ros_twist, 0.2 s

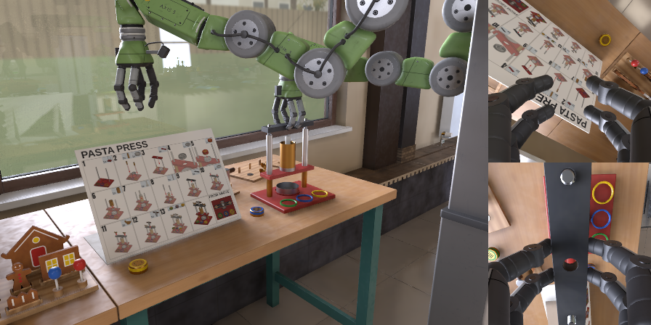R 537 -10 256, 0 -1 -100, -100 7 0, 29, tips 18 -22 146, 18 23 146, -18 23 146, -18 -22 146. L 529 513 382, 0 1 -100, -58 82 1, 34, tips 19 25 146, 18 -25 146, -18 -25 146, -18 25 147. Base. Camera -394 899 509, 76 -59 -28, -62 -79 -2

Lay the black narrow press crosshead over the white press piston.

right_twist: {linear: {x: 0.000, y: 0.000, z: -0.038}, angular: {x: 0.00, y: 0.00, z: 0.00}}
right_gripper: {position: 0.014}
right_thumb: {thumb_x: 0.000, thumb_y: 0.000, thumb_z: 0.000}
right_index: {index_x: 0.000, index_y: 0.000, index_z: 0.000}
right_middle: {middle_x: 0.000, middle_y: 0.000, middle_z: 0.000}
right_ring: {ring_x: 0.000, ring_y: 0.000, ring_z: 0.000}
left_twist: {linear: {x: 0.000, y: 0.000, z: 0.000}, angular: {x: 0.00, y: 0.00, z: 0.00}}
left_gripper: {position: 0.034}
left_thumb: {thumb_x: 0.000, thumb_y: 0.000, thumb_z: 0.000}
left_index: {index_x: 0.000, index_y: 0.000, index_z: 0.000}
left_middle: {middle_x: 0.000, middle_y: 0.000, middle_z: 0.000}
left_ring: {ring_x: 0.000, ring_y: 0.000, ring_z: 0.000}
cmd_vel: {linear: {x: 0.000, y: 0.000}, angular: {z: 0.00}}
